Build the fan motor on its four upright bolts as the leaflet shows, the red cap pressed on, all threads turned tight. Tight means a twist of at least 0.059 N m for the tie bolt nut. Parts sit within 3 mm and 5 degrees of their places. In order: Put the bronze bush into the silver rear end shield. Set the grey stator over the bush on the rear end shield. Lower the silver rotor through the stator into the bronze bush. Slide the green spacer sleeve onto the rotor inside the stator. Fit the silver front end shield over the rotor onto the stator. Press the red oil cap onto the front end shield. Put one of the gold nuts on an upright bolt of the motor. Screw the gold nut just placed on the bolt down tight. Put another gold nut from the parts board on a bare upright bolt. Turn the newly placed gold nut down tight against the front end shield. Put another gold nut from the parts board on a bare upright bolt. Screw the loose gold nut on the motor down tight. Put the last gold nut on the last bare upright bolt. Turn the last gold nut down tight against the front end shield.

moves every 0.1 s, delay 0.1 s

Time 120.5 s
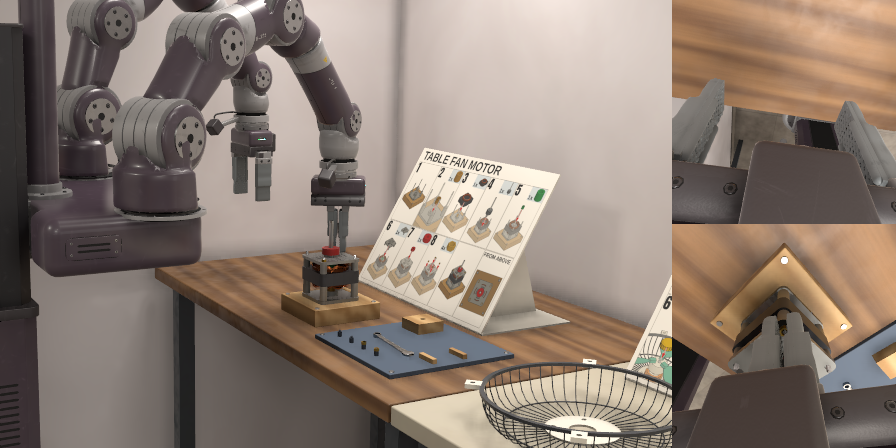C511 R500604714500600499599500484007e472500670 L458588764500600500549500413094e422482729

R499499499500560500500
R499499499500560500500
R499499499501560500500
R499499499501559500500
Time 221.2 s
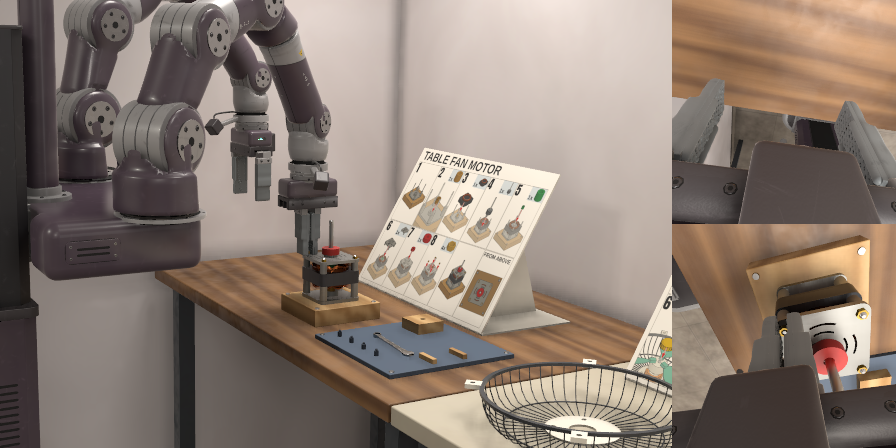C511 R487604706500600499589501545007e465495665 L458588764500600500549500413094e421483728

R500499499501561500500
R500499499500560500500
R500499499500559500500
R499499500501560500500
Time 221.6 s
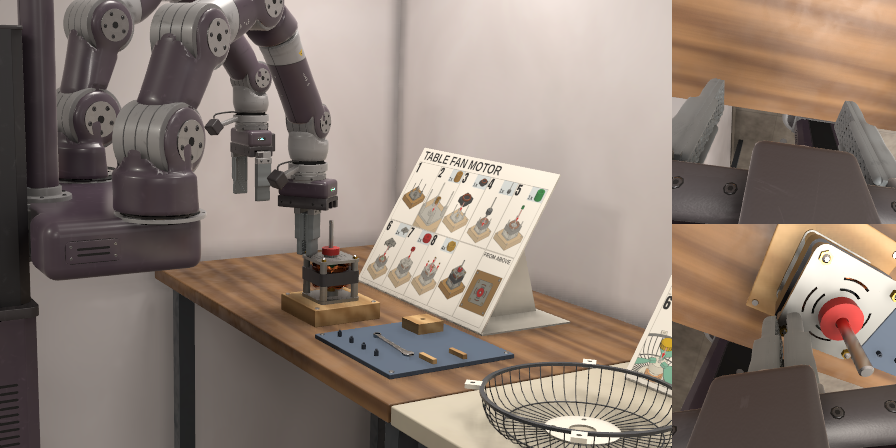C511 R487604706500600499591500459007e465495665 L458588764500600500549500413094e421483728

R499499500501560500500
R499499500501560500500
R499499500501560500500
R499499500501560500500
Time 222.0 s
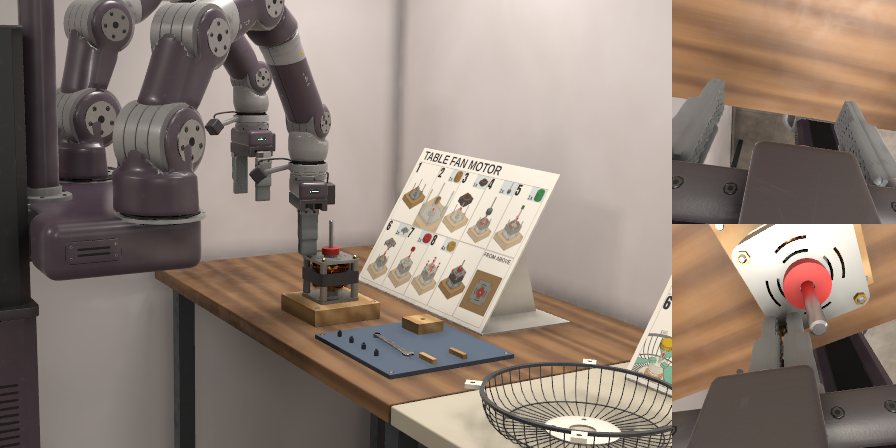C511 R487604706500600499513499401007e465495665 L458588764500600500549500413094e421483728

R499499500501559500500
R499499500501560500500
R499499500501560500500
R499499500501560500500
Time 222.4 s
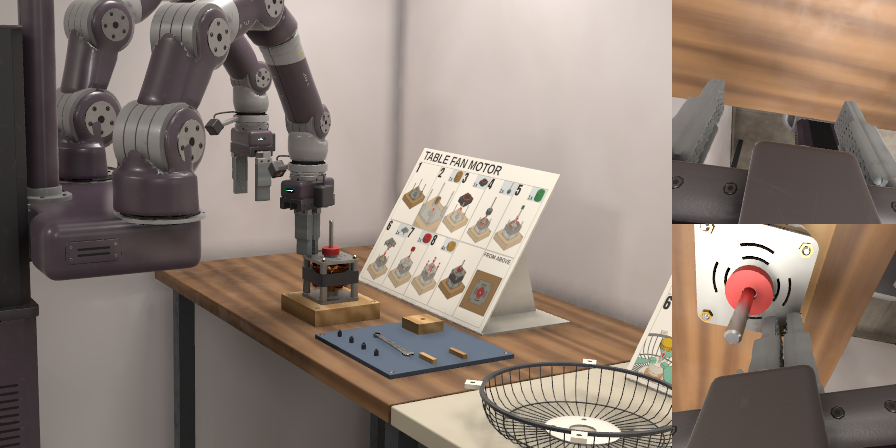C511 R487604706500600499431500428007e465495665 L458588764500600500549500413094e421483728

R500499500501560500500
R500499500501560500500
R500499500501556500500
R500499500500535500500
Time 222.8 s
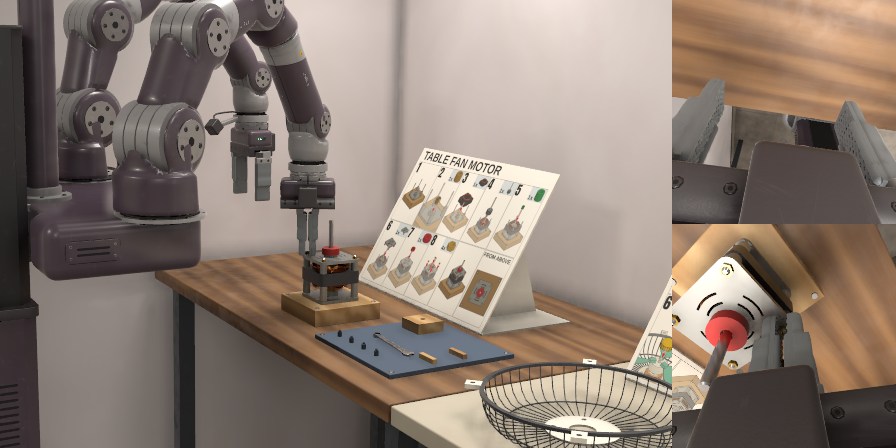C511 R487604706500600499400500508007e465495665 L458588764500600500549500413094e421483728

R500499500500513500500
hold
hold
R500499500501474500510
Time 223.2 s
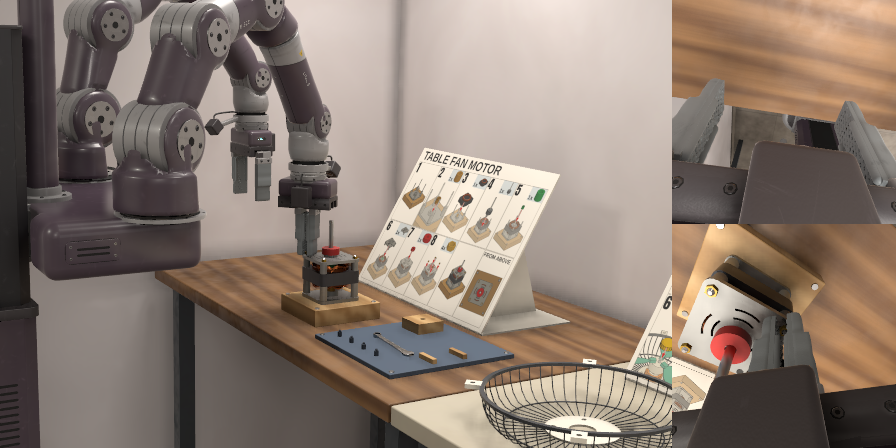C511 R487604706500600499404500529007e465495665 L458588764500600500549500413094e421483728

R500499500501449500506
R500499500500440500500
R499500499500440499500
R499499499500441500500
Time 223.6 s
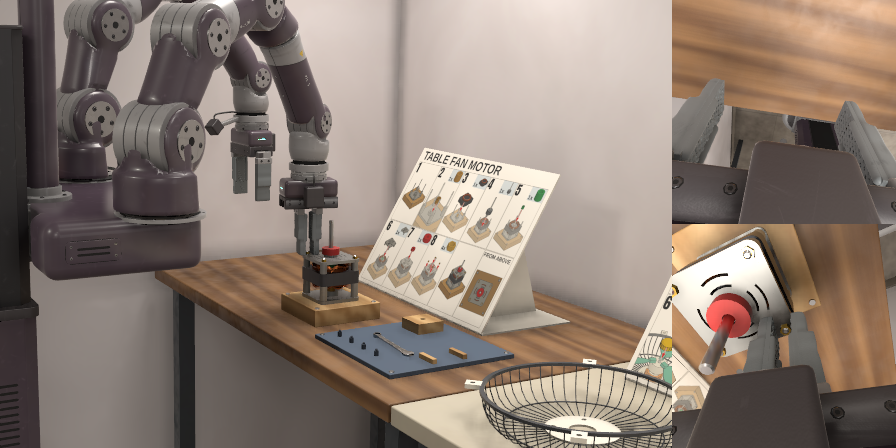C511 R487604706500600499408499461013e465495665 L458588764500600500549500413094e421483728

R499499498500440500500
R500499498500440500500
R500499499500440500500
R500499499500440500500
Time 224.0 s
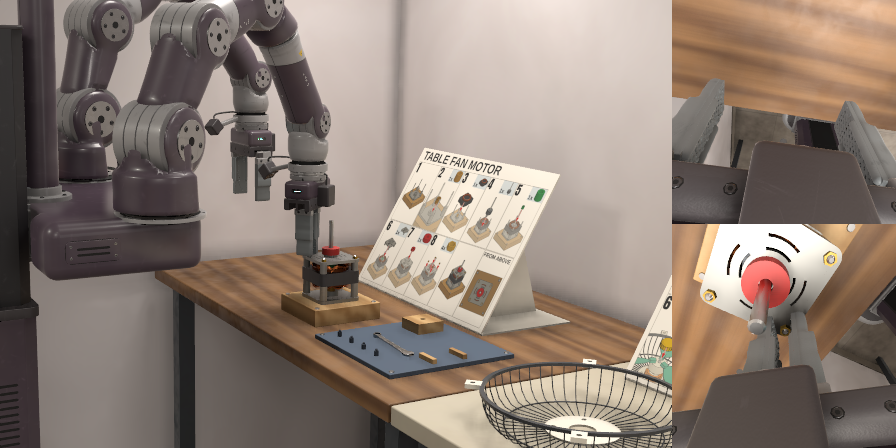C511 R487604706500600500474500404013e465495665 L458588764500600500549500413094e421483728

R499499499500440500500
R499499499500441500500
R500499499500441500500
R500499498500441499500
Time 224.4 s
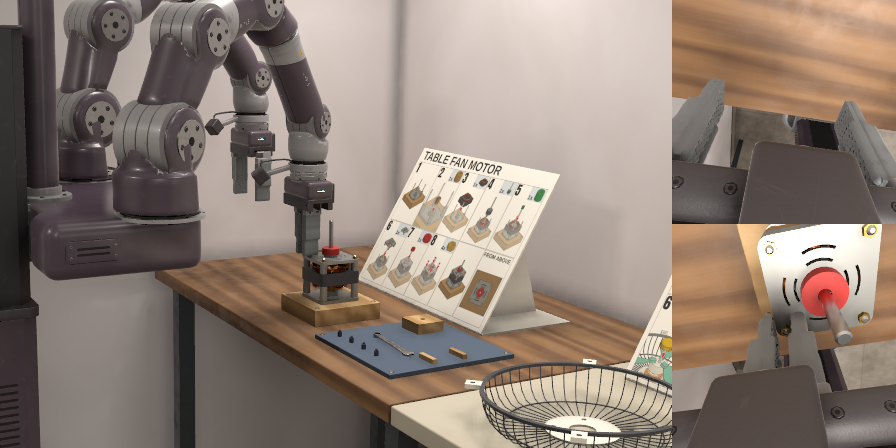C511 R487604706500600500559500420013e465495665 L458588764500600500549500413094e421483728

R500499498500441499500
R499499499499439500500
R499499499499440500500
R500500499500440500500
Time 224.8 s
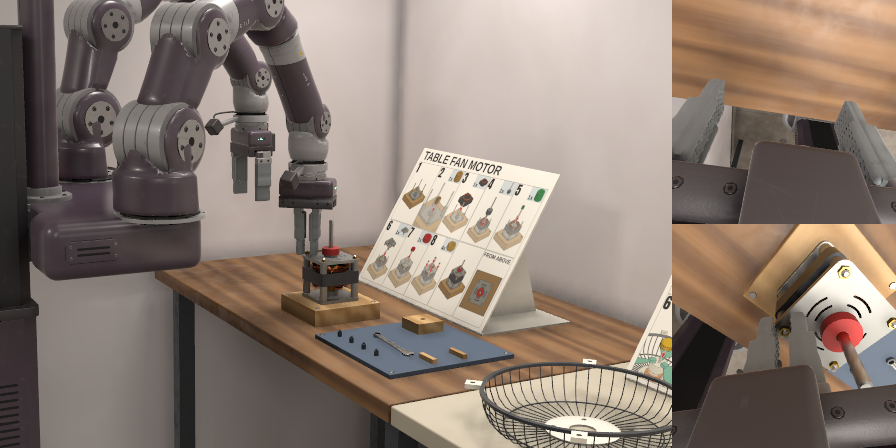C511 R487604706500600499600500496013e465495665 L458588764500600500549500413094e421483728

R500500499500440500500
R500499499500441500500
R499499499500441500500
R499499498500440499500
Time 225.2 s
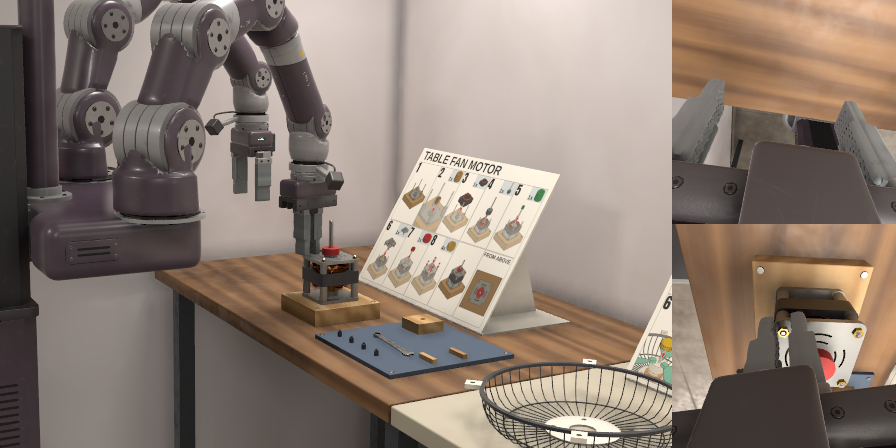C511 R487604706499600499565501576013e465495665 L458588764500600500549500413094e421483728

R499499498500440499500
R500499499500440500500
R500499499500449500487
R500499499500490500500
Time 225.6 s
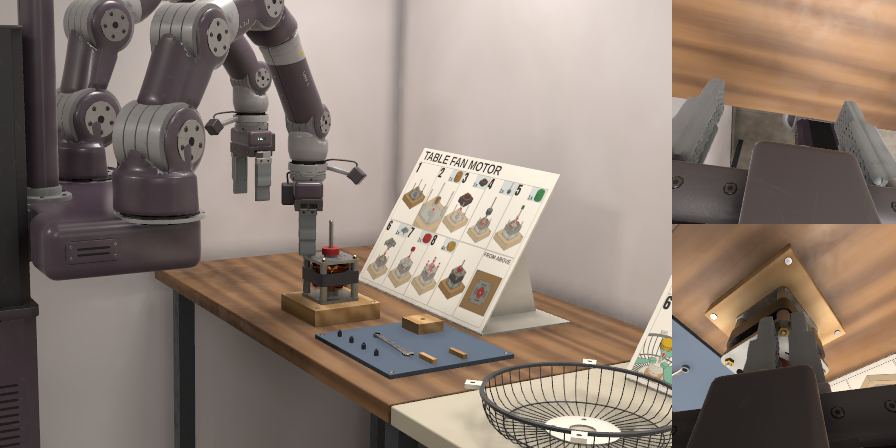C511 R487604706500600499483501599013e465495665 L458588764500600500549500413094e421483728

R500499499500534500500
R500499500501556500500
R500499500501560500500
R500499500501560500500
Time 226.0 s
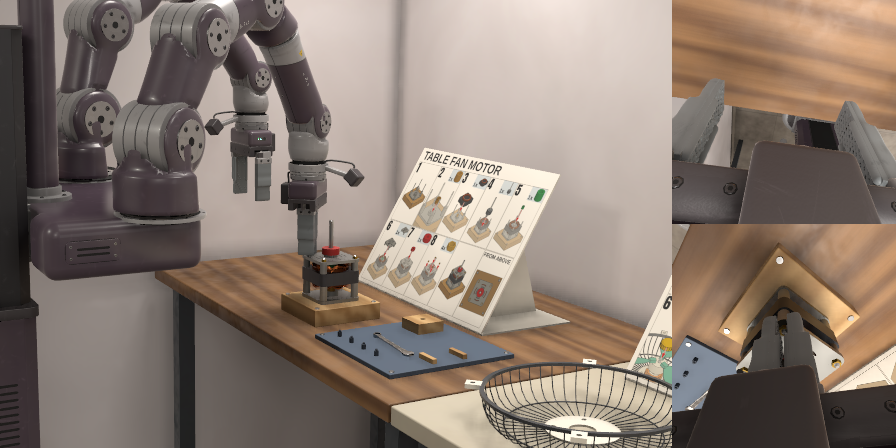C511 R487604706500600499530501595007e465495665 L458588764500600500549500413094e421483728

R500499500500561500500
R500499500500561500500
R500499500501560500500
R500499500501559500500
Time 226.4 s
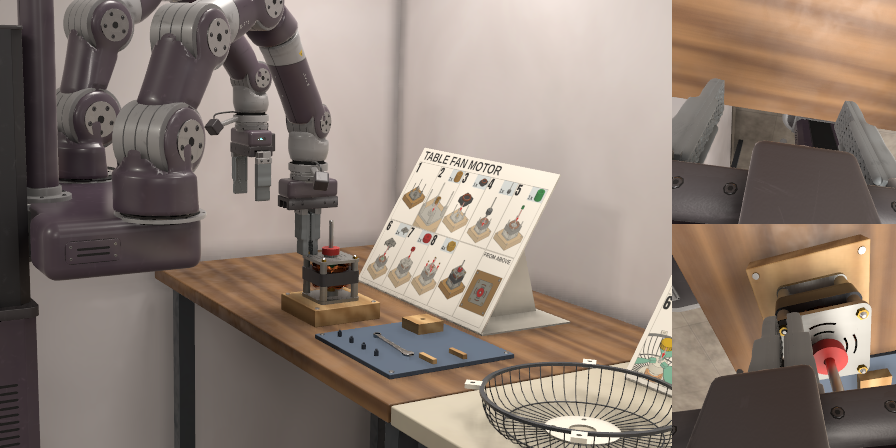C511 R487604706500600499594501535007e465495665 L458588764500600500549500413094e421483728

R500499500501560500500
R500499500501560500500
R500499500501560500500
R500499500501560500500
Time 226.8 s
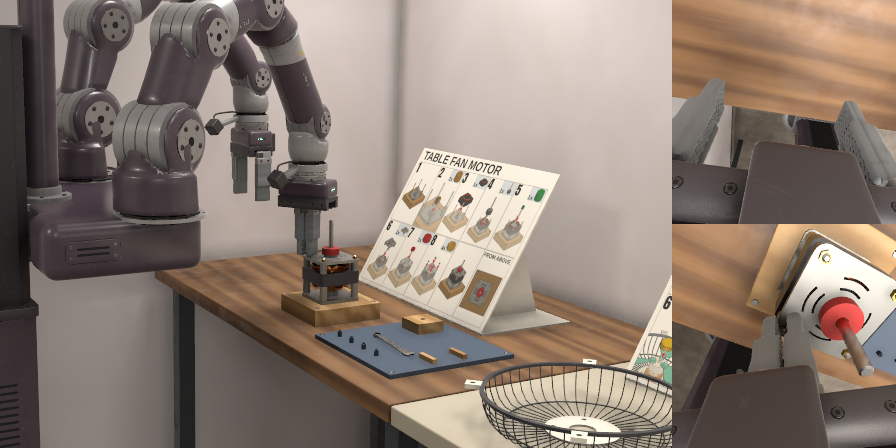C511 R487604706500600499586500449007e465495665 L458588764500600500549500413094e421483728

R500499500501560500500
R500499500501560500500
R500499500501560500500
R500499500501560500500
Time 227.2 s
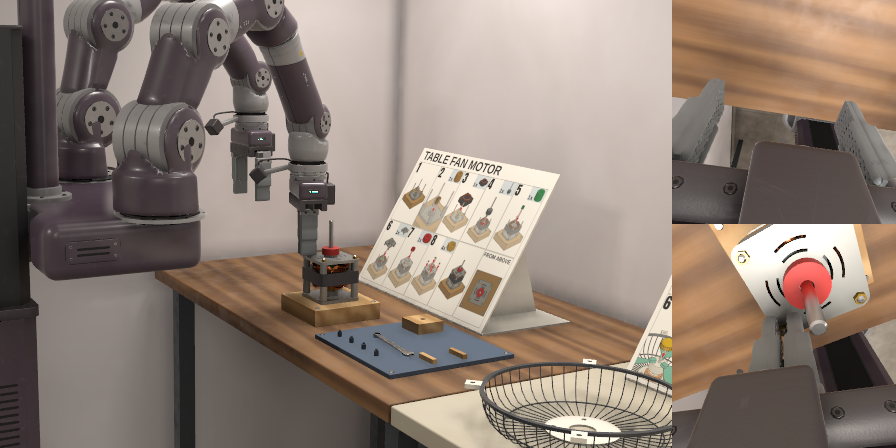C511 R487604706500600499514499401007e465495665 L458588764500600500549500413094e421483728

R500499500500560500500
R500499500500560500500
R500499500501560500500
R500499500501560499500
